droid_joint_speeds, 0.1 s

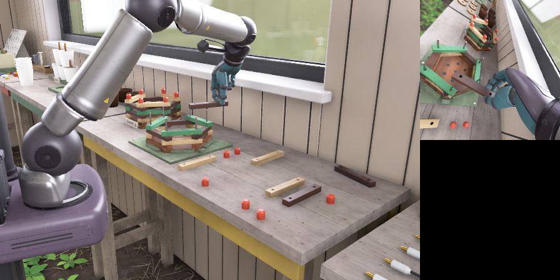R joints 10 38 45 73 7 62 -66, 546 265 153, -2 -2 -100, 3 100 -2, 15, tips 14 35 125, 22 65 125, 3 65 125, -10 40 66, -22 39 60. Torso joints 516. Base. Camera 91 -819 422, 34 88 -32, 93 -36 -1

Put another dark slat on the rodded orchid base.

[-0.50, -0.07, -0.11, 0.06, -0.08, -0.33, 0.57, 1.00, 0.000, 0.000, 0.000, 0.000, 0.000, 0.000, 0.000, 0.000, 0.000, 0.000, 0.000, 0.000, 0.000, 0.000, 0.000, 0.000, 0.000, 0.000, 0.00]
